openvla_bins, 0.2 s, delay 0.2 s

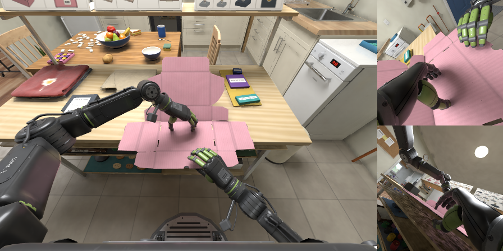R 21 137 526, -65 -16 74, -35 -80 -48, 41, tips 15 19 124, 21 75 125, 4 75 125, -12 76 122, -27 78 109. L -28 14 621, 1 63 78, -100 3 -1, 73, tips 15 -3 124, 21 -91 125, 4 -91 125, -12 -92 122, -27 -91 109. Base. Head 0 50. Camera 1301, 0 -64 -77

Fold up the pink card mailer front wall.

128 119 120 119 135 123 87 128 127 128 128 127 128 128 127 128 128 125 128 128 125 128 128 128 128 128 128 128 187 128 128 128 128 128 128 128 128 128 128 128 128 128 128 128 128 128 128 128 128
